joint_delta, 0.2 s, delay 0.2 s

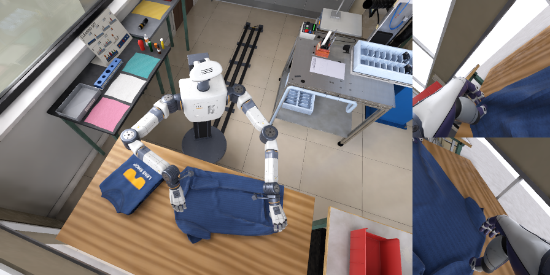R joints 99 47 -94 91 71 -63 44, 662 -230 107, 1 0 -100, 100 9 1, 62, tips 15 8 124, 21 86 125, 4 86 125, -13 85 122, -28 88 109. L joints 84 24 -93 41 40 -21 49, 887 265 59, 53 7 -85, -85 8 -52, 1, tips 16 -42 122, 21 -59 125, 4 -58 125, -13 -54 122, -27 -56 109. Torso joints 553. Base. Camera 933 -129 1333, -47 8 -88, 17 99 -1

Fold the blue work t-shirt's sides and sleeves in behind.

R500518502510496496503500t500500500i500500500m500499500r500500500l500500500 L501476498474526510473499t500490496i499509497m500503499r500500500l500500500 B500500511
